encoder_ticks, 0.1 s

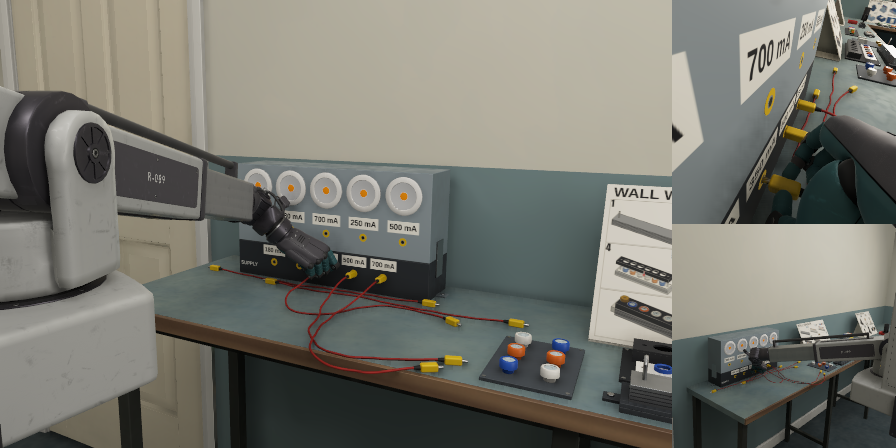R joints -24 78 234 -47 -71 132, 807 188 851, 49 5 -87, 10 -99 0, 0, tips 17 36 104, 19 59 104, 7 33 70, -8 28 64, -17 31 56. Torso joints 672. Base. Camera -220 -567 1205, 81 56 -18, 57 -82 1
1773,2931,234,1512,1243,3549,0,17,36,104,19,59,104,7,33,70,-8,28,64,-17,31,56,672,0,0,2048

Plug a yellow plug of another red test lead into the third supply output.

1773,2931,235,1512,1244,3548,0,18,44,99,21,49,98,7,33,70,-8,29,63,-17,31,57,672,0,0,2048
